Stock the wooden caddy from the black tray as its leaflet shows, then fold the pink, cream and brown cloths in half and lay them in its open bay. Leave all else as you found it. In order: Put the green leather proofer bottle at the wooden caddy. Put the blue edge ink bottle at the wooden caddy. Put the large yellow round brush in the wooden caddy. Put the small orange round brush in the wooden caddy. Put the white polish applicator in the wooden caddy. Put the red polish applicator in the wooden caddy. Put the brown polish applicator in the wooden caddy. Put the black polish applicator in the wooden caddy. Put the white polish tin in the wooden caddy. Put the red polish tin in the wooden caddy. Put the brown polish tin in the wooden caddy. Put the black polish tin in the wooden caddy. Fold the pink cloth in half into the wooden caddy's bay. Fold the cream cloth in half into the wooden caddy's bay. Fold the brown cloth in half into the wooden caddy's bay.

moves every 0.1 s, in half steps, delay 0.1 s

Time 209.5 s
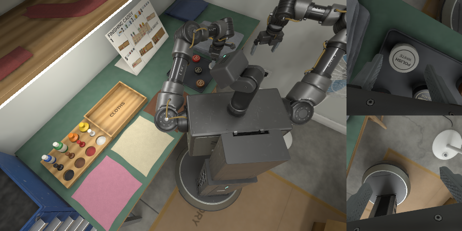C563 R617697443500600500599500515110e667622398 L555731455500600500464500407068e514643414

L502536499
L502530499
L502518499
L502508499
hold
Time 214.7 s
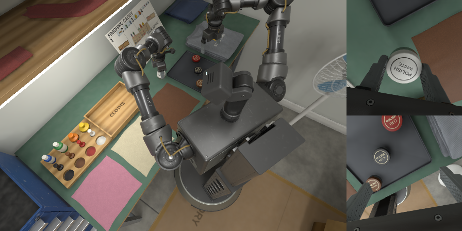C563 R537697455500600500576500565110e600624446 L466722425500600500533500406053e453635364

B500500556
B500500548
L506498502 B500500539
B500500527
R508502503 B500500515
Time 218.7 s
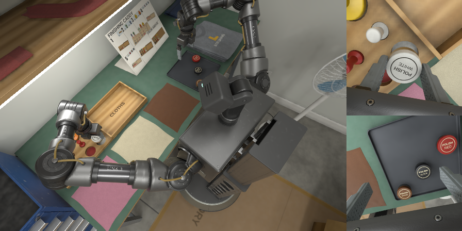C563 R510697448500600500561500579110e577622451 L389726332499600500600501494053e410639276

hold
hold
L508498501
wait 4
L506506503
L506510503498498498500e495512508
L506512503e495512508
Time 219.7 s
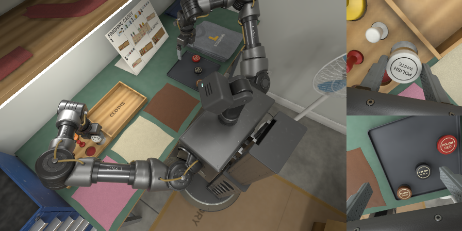C563 R510697448500600500561500579110e577622451 L389727332500600500600500494053e410639277

L506512503
L506512503
L506512501
L504512500
L506512501
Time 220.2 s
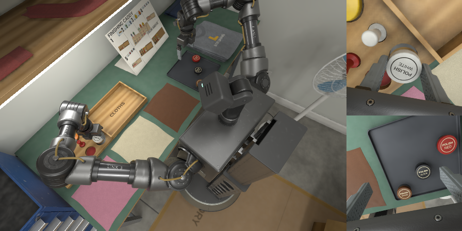C563 R510697448500600500561500579110e577622451 L389730332500600499600499495053e410640278

L506512501
L506512501
L504512500
L504510500
L506510501
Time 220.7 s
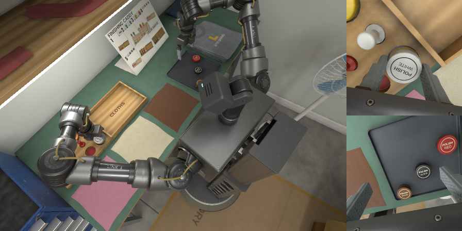C563 R510697448500600500561500579110e577622451 L389733332500600499600500495053e409642278

L506512501
L506512501
L504512500
L504510500
L504510500
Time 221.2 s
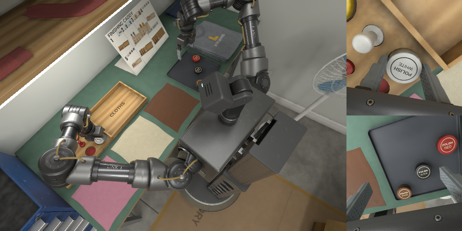C563 R510697448500600500561500579110e577622451 L389736332501600499600499495053e409644278

R504502498 L504500498
hold
hold
hold
L506500501
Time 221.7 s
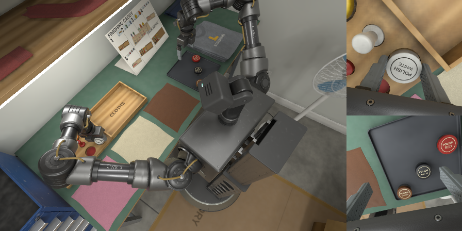C563 R510697448500600500561500579110e577622451 L389736332500600499600500495053e409644278

hold
L506500501500500500512
hold
hold
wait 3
L506488503
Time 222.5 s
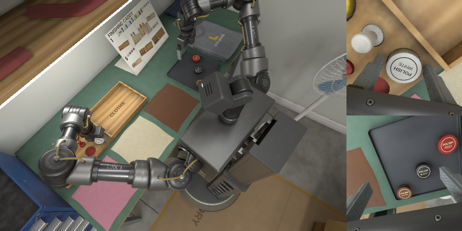C563 R510697448500600500561500579110e577622451 L389736332500600500600500495065e409644278

L504474502
R504502500 L504458502
L506450505500502500500
L514452519500508500500
L522464538500516500500
